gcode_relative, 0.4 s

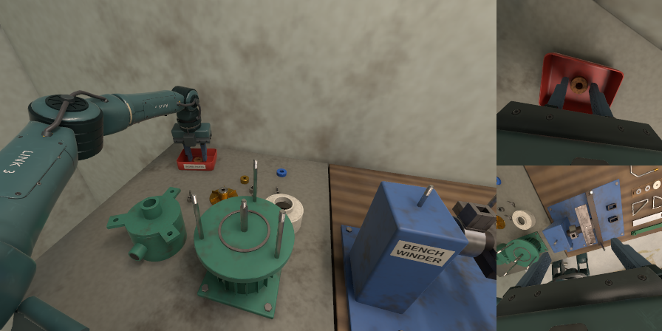R 423 -201 381, 0 0 -100, 0 -100 0, 110. L 630 417 26, 13 4 -99, 35 -94 1, 39. Base. Head 21 34. Camera 112 32 418, 77 30 -57, 36 -93 0

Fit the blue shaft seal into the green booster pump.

T2 G91 G1 X2.8 Y-19.8 Z39.4 A0.2 B-0.6 C-1.0 S41.7
